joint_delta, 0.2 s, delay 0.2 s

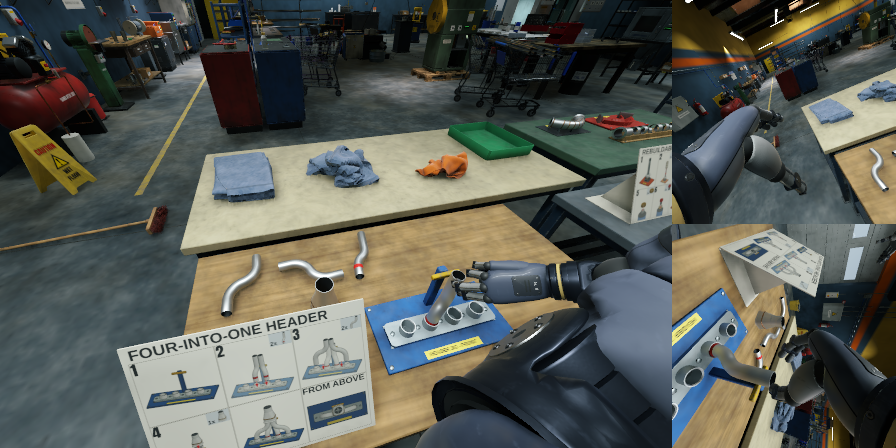R joints 12 136 -91 131 54 49 -46, 236 -458 999, 66 -24 -71, 34 94 1, 44, tips 15 17 124, 24 76 126, 7 76 125, -10 40 66, -21 39 59. L joints 67 45 -3 99 71 -95 16, 559 321 1323, 33 -38 -87, -89 20 -42, 96, tips 15 12 123, 21 -106 124, 4 -106 125, -13 -107 122, -28 -104 102. Torso joints 731. Base. Head -32 42. Camera 122 -44 1450, 63 -39 -66, -53 -85 0

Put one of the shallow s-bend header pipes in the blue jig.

R503492502496503496497501t500500500i500500500m500501500r500500500l500500499 L501499499500499500501500 B500500500
